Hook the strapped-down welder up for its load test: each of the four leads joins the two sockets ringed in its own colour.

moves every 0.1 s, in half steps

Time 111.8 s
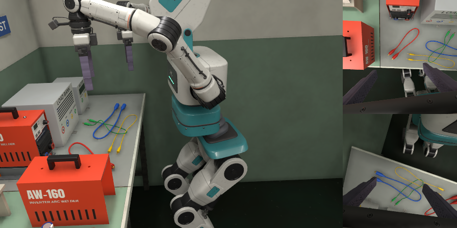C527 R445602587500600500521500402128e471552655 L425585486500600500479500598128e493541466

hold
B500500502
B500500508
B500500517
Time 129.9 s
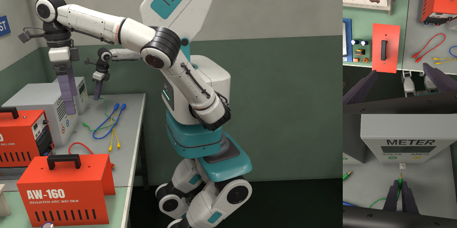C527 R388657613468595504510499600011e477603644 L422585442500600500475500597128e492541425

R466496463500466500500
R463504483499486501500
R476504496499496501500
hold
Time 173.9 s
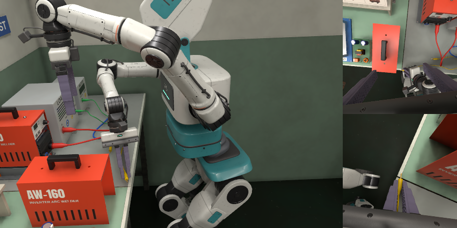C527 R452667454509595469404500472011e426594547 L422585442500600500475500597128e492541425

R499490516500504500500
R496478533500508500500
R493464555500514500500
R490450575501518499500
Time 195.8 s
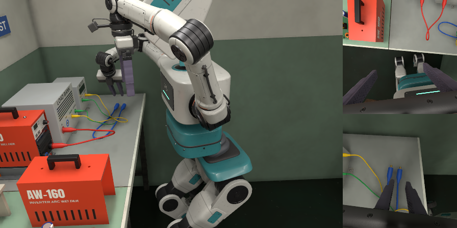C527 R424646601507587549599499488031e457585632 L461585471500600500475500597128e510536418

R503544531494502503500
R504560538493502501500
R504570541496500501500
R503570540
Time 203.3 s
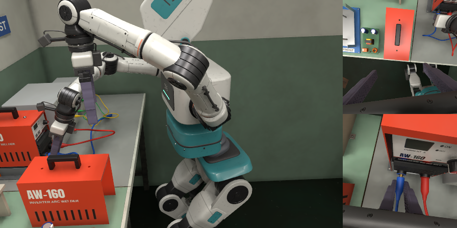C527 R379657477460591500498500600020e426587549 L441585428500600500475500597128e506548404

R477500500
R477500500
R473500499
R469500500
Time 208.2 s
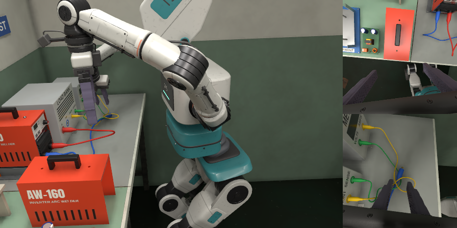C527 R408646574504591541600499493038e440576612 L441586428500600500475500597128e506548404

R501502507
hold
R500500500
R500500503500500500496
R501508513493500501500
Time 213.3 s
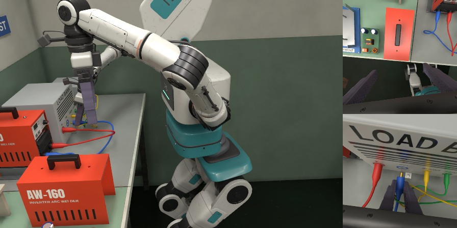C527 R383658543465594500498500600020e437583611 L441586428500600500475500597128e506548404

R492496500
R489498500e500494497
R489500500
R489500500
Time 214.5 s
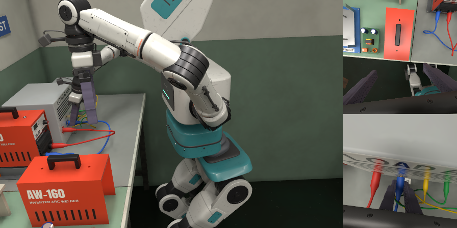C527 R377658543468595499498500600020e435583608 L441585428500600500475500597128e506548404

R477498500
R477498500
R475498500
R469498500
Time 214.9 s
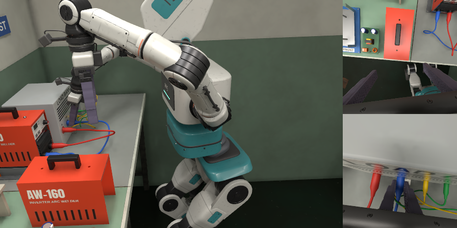C527 R376658543468595500498500600020e435583608 L442585428500600500475500597128e506548404

R465498501
R497504500500500500500
hold
hold
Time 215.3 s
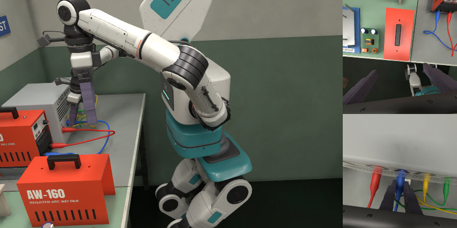C527 R376658543469595500498499600020e434583608 L441586428500600500475500597128e506548404

hold
hold
hold
R500504500
R504504499
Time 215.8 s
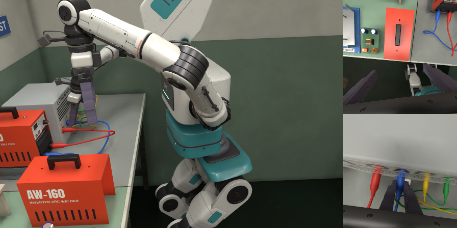C527 R376658543468595500498500600020e435584608 L441586428500600500475500597128e506548404

hold
hold
R500500500500500500500
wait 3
R500500500500500500515
hold
hold
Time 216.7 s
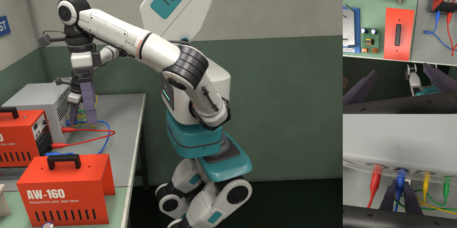C527 R376658543468595500498500600026e435584608 L441586428500600500475500597128e506548404

hold
hold
R508490500
R517474500500500497500
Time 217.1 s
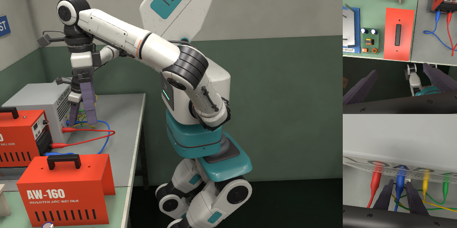C527 R377656543468595500498499600035e435583608 L441586428500600500475500597128e506548404

R525452500499500499500
R534434500500500503512
R550424501501500507500
R565422500500500511525
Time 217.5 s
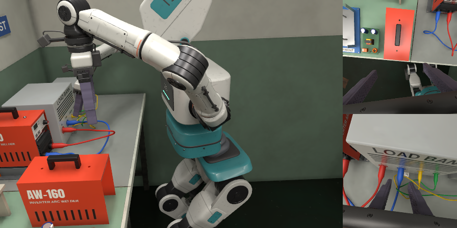C527 R387641543465594500498500600056e439579612 L441586428500600500475500597128e506548404

R574428500499500516500
R578432501500500520514e538470527
R581432501500500520500e537466520
R581432501500500517511e533470515
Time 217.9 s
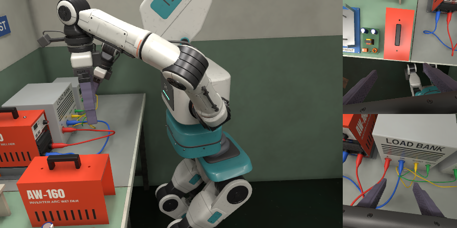C527 R404625544451587499498500600084e447572618 L441585428500600500475500597128e506548404

R574438500500500517500e528470508
R566444501500500517505e528468503
R552456501500500511500
R537470500500502506500
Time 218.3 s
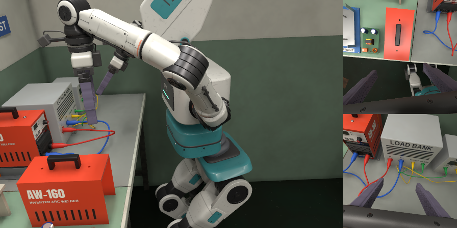C527 R417614544441581498498500600090e453566620 L441586428500600500475500597128e506548404

R518484499500502503500
hold
hold
hold
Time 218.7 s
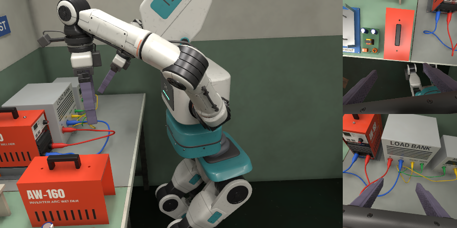C527 R419613544440580499498500600090e454565620 L441586428500600500475500597128e506548404

hold
hold
hold
hold
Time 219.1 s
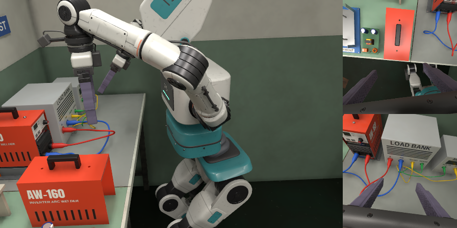C527 R419613544440580499498500600090e454565620 L441586428500600500475500597128e506548404

hold
hold
hold
hold
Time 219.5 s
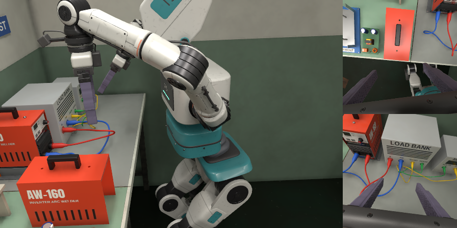C527 R419613544440580499498500600090e454565620 L441586428500600500475500597128e506548404

done
